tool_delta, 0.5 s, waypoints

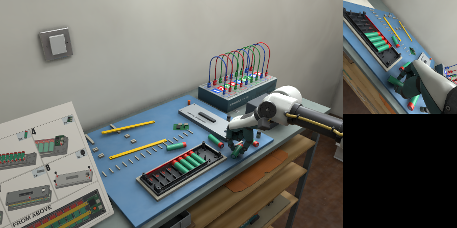R 202 564 728, 0 100 0, -83 0 55, 5, tips 15 33 124, 16 60 125, 7 44 69, -10 40 61, -21 39 55. Base. Camera 595, -1 51 86, 100 1 0

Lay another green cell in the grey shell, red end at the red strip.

R500500488500500500495t501509498i501491497m500500495r500501495l500501497
